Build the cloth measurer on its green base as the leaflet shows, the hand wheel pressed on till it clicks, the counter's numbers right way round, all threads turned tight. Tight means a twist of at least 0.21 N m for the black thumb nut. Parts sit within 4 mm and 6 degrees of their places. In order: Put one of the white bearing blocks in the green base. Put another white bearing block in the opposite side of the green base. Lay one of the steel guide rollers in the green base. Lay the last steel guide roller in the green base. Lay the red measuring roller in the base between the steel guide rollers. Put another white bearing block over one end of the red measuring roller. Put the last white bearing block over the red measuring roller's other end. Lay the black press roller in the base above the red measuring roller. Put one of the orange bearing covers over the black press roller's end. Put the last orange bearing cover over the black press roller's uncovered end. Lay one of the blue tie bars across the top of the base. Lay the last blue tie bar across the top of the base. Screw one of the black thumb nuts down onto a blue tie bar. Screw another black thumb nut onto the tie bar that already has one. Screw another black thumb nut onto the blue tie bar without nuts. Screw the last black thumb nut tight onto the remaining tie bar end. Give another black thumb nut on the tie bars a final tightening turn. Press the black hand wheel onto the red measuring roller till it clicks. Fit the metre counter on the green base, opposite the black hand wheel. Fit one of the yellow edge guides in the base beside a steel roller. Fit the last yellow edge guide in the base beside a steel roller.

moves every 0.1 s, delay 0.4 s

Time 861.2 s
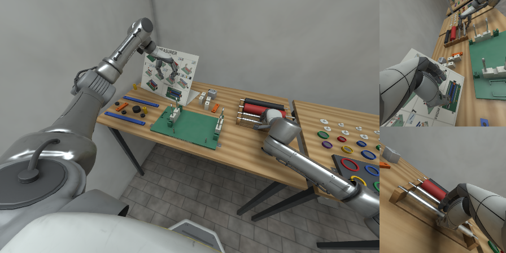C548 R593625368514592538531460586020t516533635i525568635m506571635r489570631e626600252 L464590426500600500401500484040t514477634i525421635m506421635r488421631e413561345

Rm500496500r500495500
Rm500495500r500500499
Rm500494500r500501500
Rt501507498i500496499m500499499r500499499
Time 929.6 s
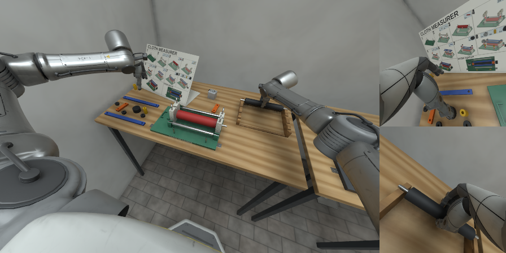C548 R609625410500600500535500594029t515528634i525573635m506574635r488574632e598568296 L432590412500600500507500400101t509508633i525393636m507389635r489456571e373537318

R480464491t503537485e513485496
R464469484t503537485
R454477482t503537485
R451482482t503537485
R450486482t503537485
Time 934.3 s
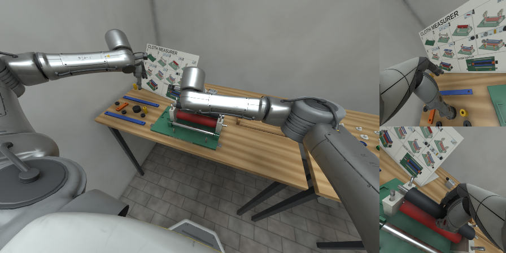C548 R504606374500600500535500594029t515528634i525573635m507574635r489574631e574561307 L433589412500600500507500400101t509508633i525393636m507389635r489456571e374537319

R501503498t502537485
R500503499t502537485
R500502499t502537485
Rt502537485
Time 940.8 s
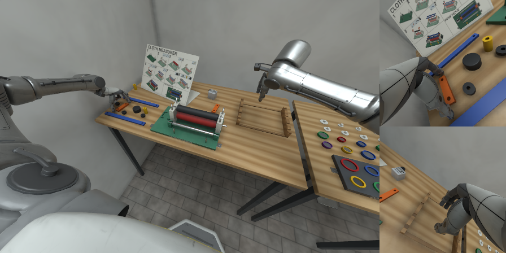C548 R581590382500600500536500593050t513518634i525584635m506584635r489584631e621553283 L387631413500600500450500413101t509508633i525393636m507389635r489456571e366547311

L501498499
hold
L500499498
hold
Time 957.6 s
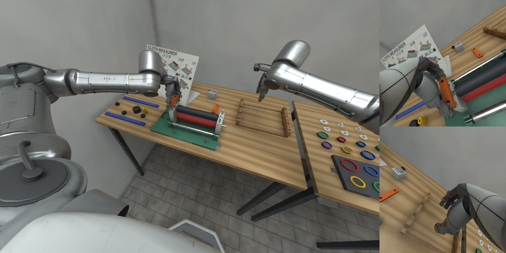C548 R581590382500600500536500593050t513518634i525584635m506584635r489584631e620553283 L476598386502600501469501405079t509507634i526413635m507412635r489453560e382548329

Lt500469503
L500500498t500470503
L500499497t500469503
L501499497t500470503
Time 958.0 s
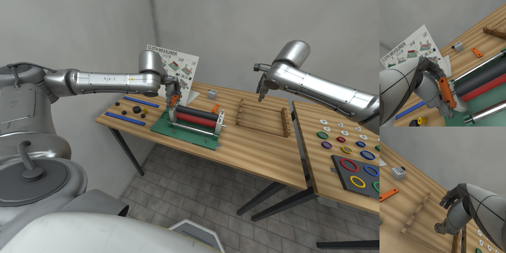C548 R581590382500600500536500593050t513518634i525584635m506584635r489584631e620553283 L476598386502600500469501405079t509507634i526413635m507412635r489453560e382548329

L501498497t500470503
L500498497t500470503
L500499498t500470503
L501501498t500470503
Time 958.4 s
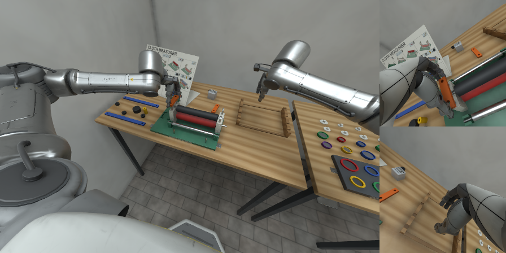C548 R581590382500600500536500593050t513518634i525584635m506584635r489584631e620553283 L476598385502600500469501405079t509507634i526413635m507412635r489453560e382548329

L501501498t500470503
L500502498t500470503
L500502499t500470503
Lt500470503
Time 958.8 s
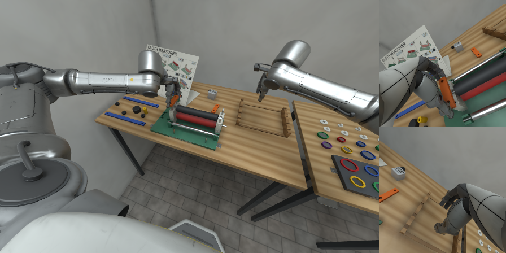C548 R581590382500600500536500593050t513518634i525584635m506584635r489584631e620553283 L476598385502600501469501405079t509507634i526413635m507412635r489453560e382548329

L500500499t500470503
L499500498t500470503
L498500498t500470503
L498499498t500470503
L498499498t500470503
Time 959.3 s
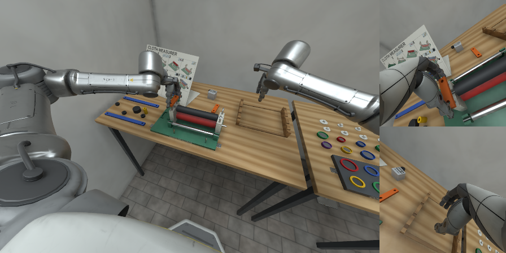C548 R581590382500600500536500593050t513518634i525584635m506584635r489584631e620553283 L476598385502600500469501405079t509507634i526413635m507412635r489453560e382548329

L499498499t500470503
L499498499t500470503
L500499499t500470503
L500501499t500470503
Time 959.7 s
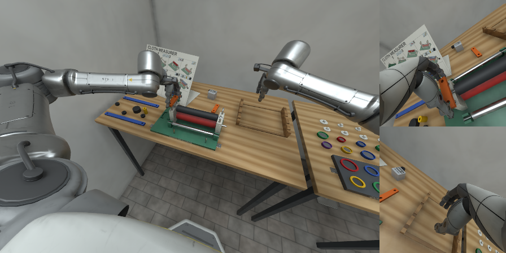C548 R581590382500600500536500593050t513518634i525584635m506584635r489584631e620553283 L475598384502600500469501405079t509507634i526413635m507412635r489453560e381548328

L501501499t500470503
L501502498t500470503
L501502499t500470503
L501501499t500470503
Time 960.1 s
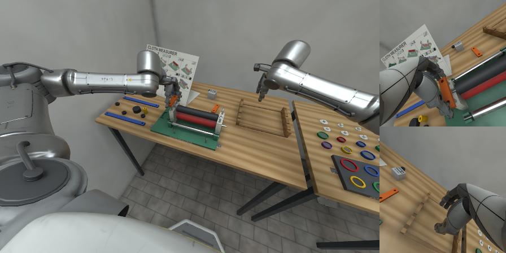C548 R581590382500600500536500593050t513518634i525584635m506584635r489584631e620553283 L475598384502600500469501405079t509507634i526413635m507412635r489453560e381548328

L501500499t500470503
L500500500t501470503
L500499500t501470503
L500498500t501470503
L500499500t501470503
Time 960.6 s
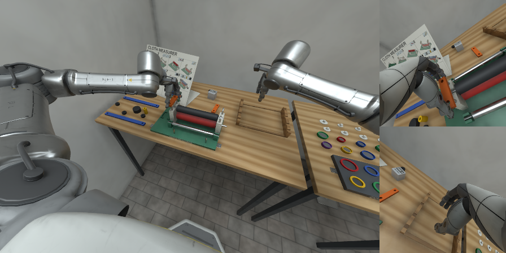C548 R581590382500600500536500593050t513518634i525584635m506584635r489584631e620553283 L475598385502600500469501405079t509507634i526413635m507412635r489453560e381548328

L500499499t501470503
L500498499t501470503
Lt501470503
L500500499t501470503
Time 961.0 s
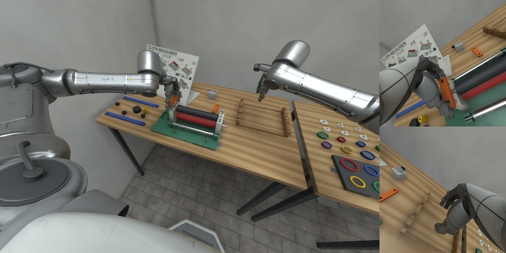C548 R581590382500600500536500593050t513518634i525584635m506584635r489584631e620553283 L475598385502600500469501405079t509507634i526413635m507412635r489453560e381548328

L500502499t501470503
L500502499t501470503
L501502499t501470503
L501502498t501470503
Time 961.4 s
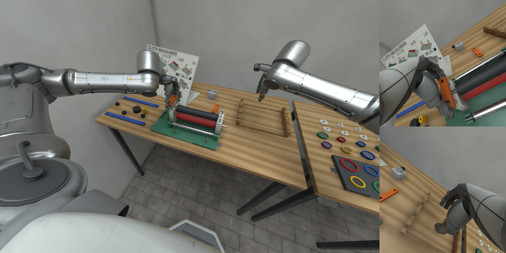C548 R581590382500600500536500593050t513518634i525584635m506584635r489584631e620553283 L474598385502600500469501405079t509507634i526413635m507412635r489453560e381548328

L501500499t501470503
L501500500t501470503
L501501500t501470503
Lt501470503
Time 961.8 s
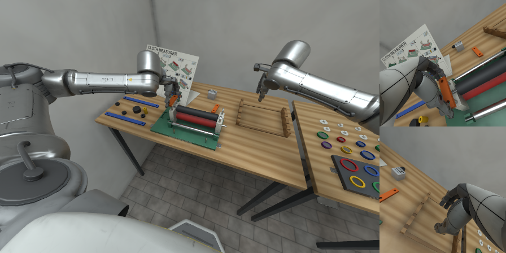C548 R581590382500600500536500593050t513518634i525584635m506584635r489584631e620553283 L474598386502600501469501405079t509507634i526413635m507412635r489453560e381548328

L500502499t501470503
Lt501470503
L501502499t501470503
L502501500t501470503
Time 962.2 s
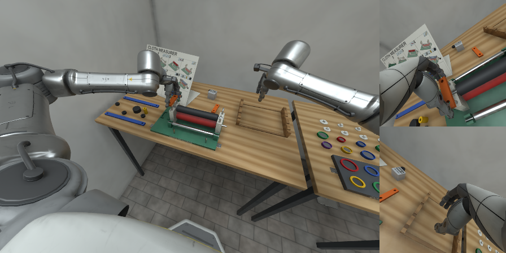C548 R581590382500600500536500593050t513518634i525584635m506584635r489584631e620553283 L475598386502600500469501405079t509507634i526413635m507412635r489453560e381548328

L502500501t501470503
Lt501470503
L502499499t501470503
Lt501470503
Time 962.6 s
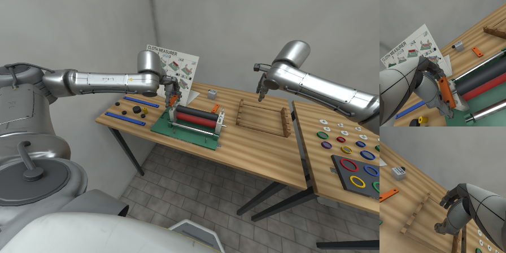C548 R581590382500600500536500593050t513518634i525584635m506584635r489584631e620553283 L475598386502600500469501405079t509507634i526413635m507412635r489453560e382548329

L501499498t501470503
L501498498t501470503
L501499498t501470503
L501500499t501470503
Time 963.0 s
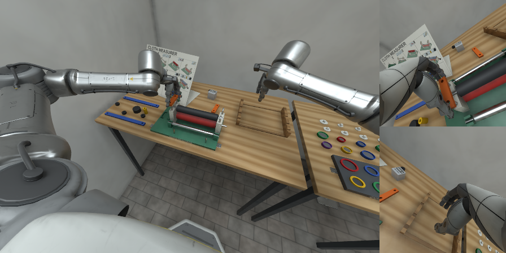C548 R581590382500600500536500593050t513518634i525584635m506584635r489584631e620553283 L475598386502600500469501405079t509507634i526413635m507412635r489453560e382548329

L501501499t501470503
L501502499t501470503m499514497
Lt501470503
L500502498t501470503
L501501498t501470503
L502500499t501471503
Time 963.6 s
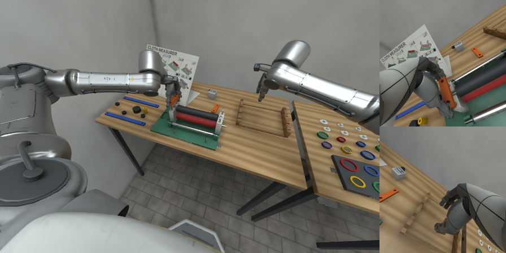C548 R581590382500600500536500593050t513518634i525584635m506584635r489584631e620553283 L476598386502600500469501405079t509507634i526413635m507412635r489453560e382549329

L502500498t501471503
L502499497t501471503
Lt501471503
L502499497t501471503
L501498497t501471503
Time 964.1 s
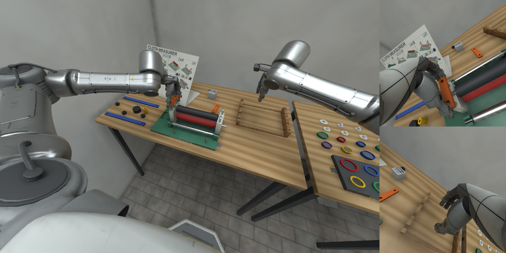C548 R581590382500600500536500593050t513518634i525584635m506584635r489584631e620553283 L476598386502600500469501405079t509507634i526413635m506412635r489453560e383548329

L501498497t501471503
L501499498t501471503
L501501498t501471503
L500502499t501471503
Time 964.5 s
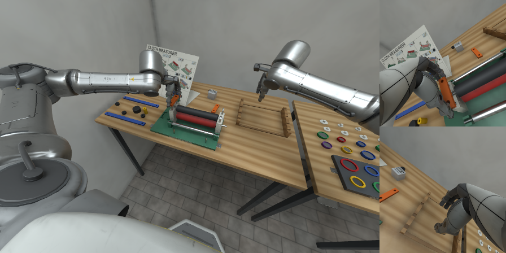C548 R581590382500600500536500593050t513518634i525584635m506584635r489584631e620553283 L476598385502600500469501405079t509507634i526413635m506412635r489453560e383548329

L500502499t501471503
Lt501471503
Lt501471503
L499500498t501471503
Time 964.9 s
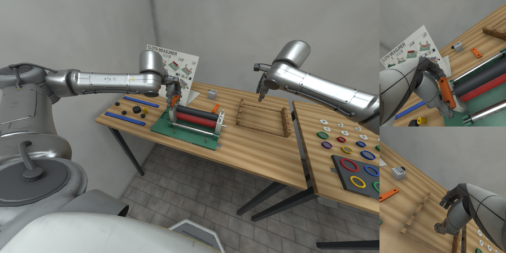C548 R581590382500600500536500593050t513518634i525584635m506584635r489584631e620553283 L476598385502600501469501405079t509507634i526413635m506412635r489453560e382549329

Lt501471503
L500500498t501471503
L500499497t501471503
L499499497t501471503
L499498497t501471503
